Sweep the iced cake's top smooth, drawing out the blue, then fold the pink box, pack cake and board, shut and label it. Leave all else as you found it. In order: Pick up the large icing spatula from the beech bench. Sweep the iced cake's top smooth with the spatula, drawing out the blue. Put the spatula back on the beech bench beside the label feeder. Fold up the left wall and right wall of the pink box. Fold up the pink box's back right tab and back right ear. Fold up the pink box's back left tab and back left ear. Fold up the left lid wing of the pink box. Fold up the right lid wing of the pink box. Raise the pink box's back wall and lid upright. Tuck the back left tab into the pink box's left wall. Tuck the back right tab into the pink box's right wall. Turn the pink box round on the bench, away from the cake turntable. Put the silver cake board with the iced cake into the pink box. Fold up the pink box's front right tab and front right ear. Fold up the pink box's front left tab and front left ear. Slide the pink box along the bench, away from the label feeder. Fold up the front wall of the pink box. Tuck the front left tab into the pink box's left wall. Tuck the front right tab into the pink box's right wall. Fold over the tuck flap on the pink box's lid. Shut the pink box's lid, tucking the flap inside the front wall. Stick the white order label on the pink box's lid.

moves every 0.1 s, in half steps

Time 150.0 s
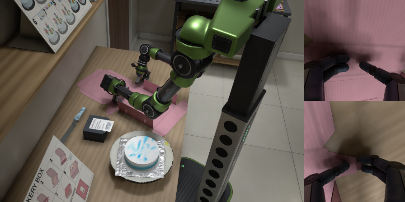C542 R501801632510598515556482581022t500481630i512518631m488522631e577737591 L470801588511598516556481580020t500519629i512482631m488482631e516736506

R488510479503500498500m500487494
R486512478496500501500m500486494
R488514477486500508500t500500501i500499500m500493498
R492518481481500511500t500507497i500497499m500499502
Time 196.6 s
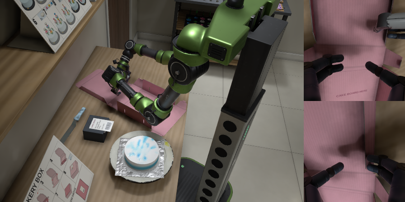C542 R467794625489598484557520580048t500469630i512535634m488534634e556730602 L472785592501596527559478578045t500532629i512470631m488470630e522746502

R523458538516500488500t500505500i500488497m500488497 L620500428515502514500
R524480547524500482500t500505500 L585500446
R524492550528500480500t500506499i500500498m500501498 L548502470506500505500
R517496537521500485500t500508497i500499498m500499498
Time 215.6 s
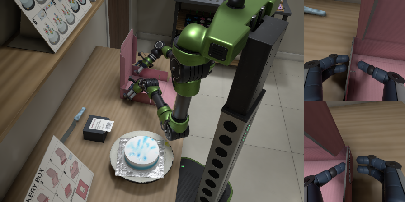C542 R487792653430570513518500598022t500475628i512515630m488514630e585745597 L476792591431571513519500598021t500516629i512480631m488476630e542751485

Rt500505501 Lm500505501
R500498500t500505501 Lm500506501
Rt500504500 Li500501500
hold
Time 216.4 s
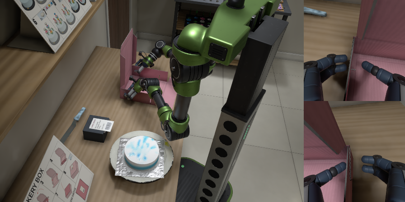C542 R489790653430570513518500598038t500472631i512527632m488527632e586746596 L478790591431571513519500598037t500528631i512473632m488473632e542751484

R567418484490508493500t500474514i500523513m500523513 L557428483503516488500t500525514i500473514m500473514
R573406474486510491500i500521509m500521509 L558420478503524483500t500518509i500483508m500483508
R575408460483512490500t500488502 L555418470503528480500t500513503i500489502m500489502
R575418443483512490500t500494501i500508501 L544420456503528480500
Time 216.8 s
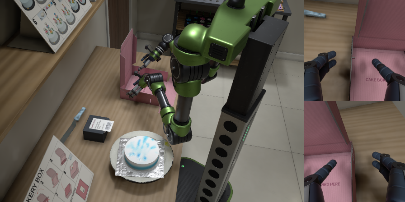C542 R501776649434574511523506597089t500446645i512553647m488553647e592748591 L487778588438576522529497596088t500553645i512448646m488448646e544751478

R573428427483512490500 L534426441505528479500
R570438412483512490500 L522432425505528479500
R567446405482512488500 L512438415505530479500
R565450399482512488500 L508444408504530482500
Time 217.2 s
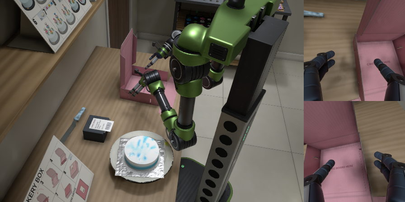C542 R513765636439579509531514594095t500443646i512555647m488556647e600750581 L492767577452582533544490589095t500557646i512445646m488445646e549751470

R565454399483512487500 L502448407504528482500
R565454399483512490500 L501450406503528480500
R566454400483512490500 L499450407503528480500
R566452400483512490500 L501450406503528480500
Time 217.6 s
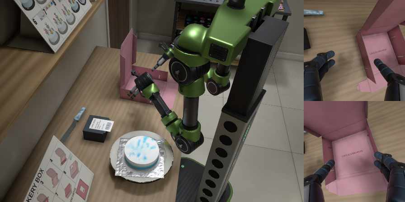C542 R524758619445583505539520590095t500443646i512555647m488556647e608751569 L493758562468585542557482580095t500557646i512445646m488445646e556750468

R563454403483512490500 L500452408504528482500
R544466428487508492500 L500464431502520486500
R525482460
hold
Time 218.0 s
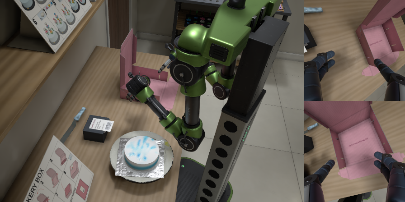C542 R532752606449586502545525586095t500443646i512555647m488556647e614750561 L493752550480586547565475572095t500557646i512445646m488445646e558750472

hold
hold
L500500497
hold
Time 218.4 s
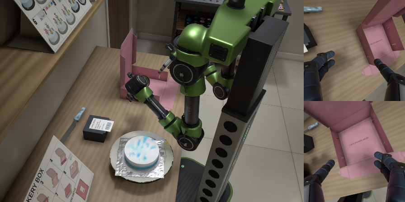C542 R532752606449586501545525586095t500443646i512555647m488556647e614750561 L493752550481586547565475572095t500557646i512445646m488445646e557750473

hold
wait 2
Lt500502501i500497501m500497501
Lt500508501i500491501m500491501
Lt500511501i500485501m500486501
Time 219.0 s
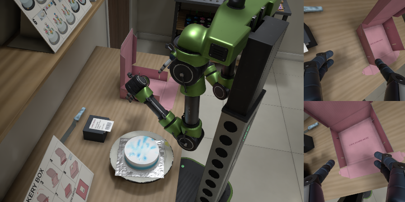C542 R532752606449586501545525586095t500443646i512555647m488556647e614750561 L493752549481586547565475572105t500561646i512439647m488439647e557750473

Lt500515500i500485500m500485500
Lt500512499m500490499
Lt500507499i500495499m500495499
hold
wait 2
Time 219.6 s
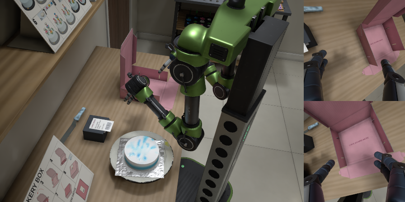C542 R532752606449586501545525586095t500443646i512555647m488556647e614750561 L493752549481586547565475572126t500575646i512426646m488427647e557750473

Rt500498500i500503500m500502500
Rt500492501i500508501m500508501
Rt500489501i500513501m500510501
Rt500485500i500512501m500512501
Ri500510499m500511499
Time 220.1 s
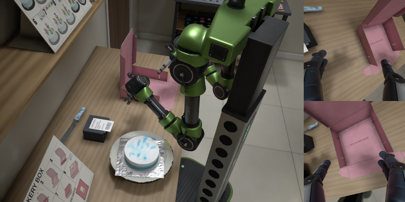C542 R532752606449586501545525586122t500430646i512569648m488568648e614750561 L493752549481586547565475572126t500575646i512426646m488427647e557750473

Rt500493499i500507499m500508499
hold
hold
R502496499t500503500i500496500m500497500 L502498499t500497500i500504500m500503500
Rt500512500i500488500m500488500 L502496499t500488500i500512500m500512500
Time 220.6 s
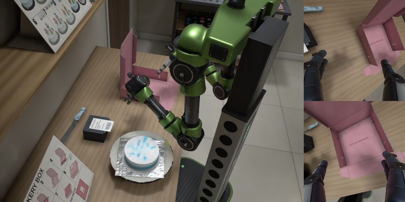C542 R532752606449586501545525586126t500426646i512573647m488573647e614750561 L493752549481586547565475572126t500574646i512427647m488427647e557750473

R502496499i500488500 Li500512500m500512500
Rt500511499i500489499m500490499 Lt500490500i500511500m500511500
R502498499t500510499i500489499m500490499 Lt500490499i500511499m500511499
Rt500511500i500488500m500489500 Lt500490500i500511500m500511500
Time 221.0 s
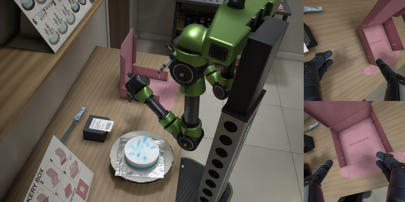C542 R532751606449586501545525586102t500440645i512558646m488559647e614750562 L493751549481586547565475572102t500561646i512441647m488442647e557750473

Rt500512500i500487500m500488500 Lt500490499i500512500m500511500
Rt500513500i500487500m500488500 Lt500489499i500513500m500512500
Rt500512500i500487500m500488500 Lt500489500i500512500m500512500
Rt500512500i500487500m500488500 Lt500488500i500512500m500512500 B496503505
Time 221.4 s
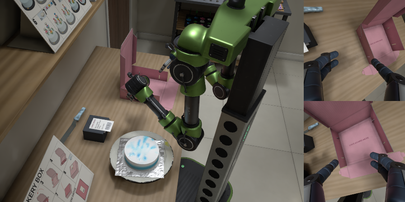C542 R532751606449586501545525586073t500454645i512543646m488545647e614750562 L493751549481586547565475572075t500548645i512456646m488456647e557750473

Rt500512500i500488500m500488500 Lt500487500i500512500m500512500 B488508516
Rt500512500i500488500m500488500 L502498496t500488500i500512500m500512500 B479514530
Rt500512500i500488500m500488500 Lt500488500i500512500m500512500 B470520543
Rt500512500i500488500m500488500 Lt500488500i500512500m500512500 B461526554
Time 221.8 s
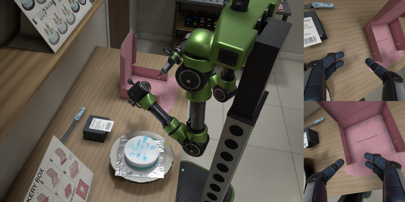C542 R528752592450586496537526589045t500468646i512530646m488532647e614750554 L494751533477587544559476577048t500534645i512469647m488469647e565750461

Rt500512500i500488500m500488500 Lt500488500i500512500m500512500 B454529563
Rt500512500i500488500m500488500 Lt500497500i500501500m500501500 B450531569
Rt500512500i500488500m500488500 Lt500492498i500506499m500506499 B447532573
Rt500503500i500499500m500497500 Lt500495500i500503500m500504500 B447533574
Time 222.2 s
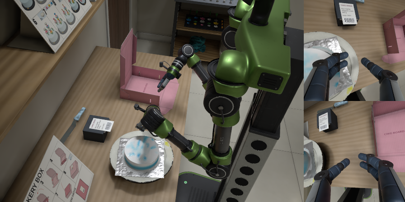C542 R525751554451586487518525595018t500482646i512516647m488518647e616750535 L504751489469586539542475588031t500524645i512477647m488477647e587750433

Rt500508497i500494498m500493498 Lt500492498i500507498m500507498 B448532572
Rt500504500i500497500m500495500 Lt500501501i500501500m500501500 B451530567
Rt500508497i500494498m500494498 Lt500497499i500503499m500503499 B456527560
Rt500513494i500490496m500490496 Lt500491497i500507498m500508498 B464523551
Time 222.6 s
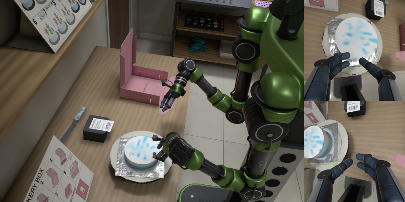C542 R530751517455586477499525597006t500489645i512511646m488512646e622750517 L522751448461586532523475594021t500520645i512482646m488482646e614750412

Rt500499500i500501500m500499500 Lt500499500i500500501m500500501 B472519540
Rt500503499i500497499m500496499 Lt500495499i500503500m500503500 B481513527
Rt500492504i500505503m500505503 Lt500506503i500496502m500495502 B491506513
Rt500502500i500498500m500499500
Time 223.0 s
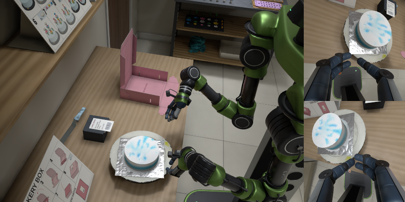C542 R534751501457586473490525596000t500493643i512508645m488508645e626750510 L533751432458586529515475596013t500515644i512484646m488485646e627750404

Rt500495503i500504502m500503502
Rt500503499i500498499m500497499
Rt500497502i500502501m500501501 Lt500501500
Rt500498501
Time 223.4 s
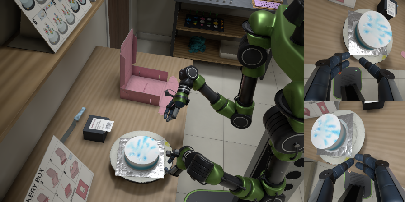C542 R533751503457586473490525596000t500491644i512509645m488509646e626750510 L531751434459586528515476596021t500520646i512482647m488482647e627750404

Rm500502501
hold
hold
hold
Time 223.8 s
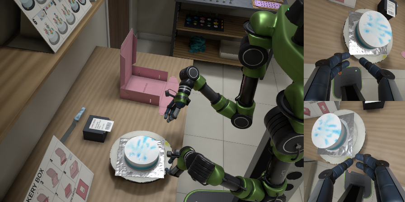C542 R533751502457586473490525596004t500489645i512511646m488510646e626750510 L532751433458586528515475596021t500520646i512482647m488481647e627750404

E500492
E499478
E498469
E498473
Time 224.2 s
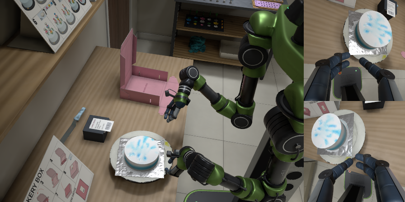C542 R533751502457586473490525596005t500489645i512511646m488510646e626750510 L531751433458586528515475596021t500520646i512482647m488481647e627750404

hold
hold
hold
hold
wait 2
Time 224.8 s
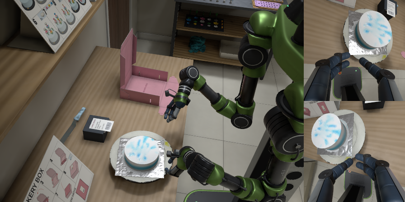C542 R533751502457586473490525596005t500489645i512511646m488510646e626750510 L531751433458586528515475596021t500520646i512482647m488481647e627750404

R482502499494498492500 L489504485514500493500
R462506496489498487500 L476510471527500489500
R444510495485498481500 L464512458537500484500
R438512493483496479500 L459514454539500482500
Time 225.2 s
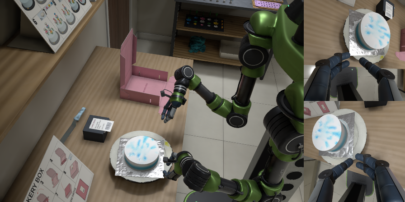C542 R528752502463587469491530595005t500489645i512511646m488510646e619751512 L529752430463584539513463592021t500520646i512482647m488481647e623751405

R438512493483496477500 L459514454541500482500
R440512493481496479500 L461514454541500482500
R442512493481496479500 L463516454541500482500
R442514495483498479500 L466520456541500482500
